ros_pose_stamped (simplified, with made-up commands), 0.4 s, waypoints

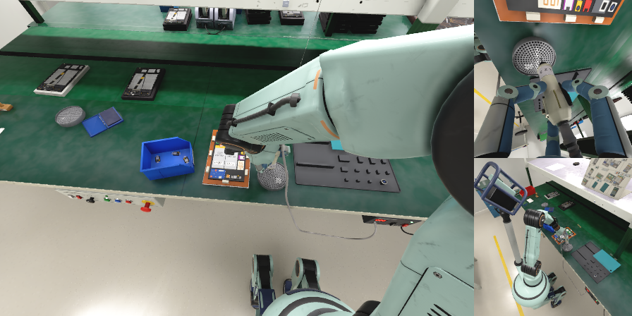R 382 137 131, 33 -40 -85, 80 -36 48, 31, tips 0 -20 145, 20 13 145, -23 13 145. Base. Head 5 58. Camera 50 216 636, 53 5 -85, 9 -100 0
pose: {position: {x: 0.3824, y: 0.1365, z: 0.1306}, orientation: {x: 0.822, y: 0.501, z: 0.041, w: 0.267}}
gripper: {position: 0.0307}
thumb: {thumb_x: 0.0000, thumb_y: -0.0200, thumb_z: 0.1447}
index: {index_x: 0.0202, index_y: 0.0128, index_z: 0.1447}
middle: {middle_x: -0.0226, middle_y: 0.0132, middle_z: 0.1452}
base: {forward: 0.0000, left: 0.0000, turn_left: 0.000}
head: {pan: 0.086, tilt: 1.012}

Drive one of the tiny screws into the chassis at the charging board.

pose: {position: {x: 0.3764, y: 0.1466, z: 0.1288}, orientation: {x: 0.735, y: 0.603, z: 0.060, w: 0.304}}
gripper: {position: 0.0156}
thumb: {thumb_x: -0.0020, thumb_y: 0.0094, thumb_z: 0.1284}
index: {index_x: -0.0117, index_y: -0.0073, index_z: 0.1217}
middle: {middle_x: 0.0175, middle_y: -0.0146, middle_z: 0.1061}
base: {forward: 0.0000, left: 0.0001, turn_left: 0.000}
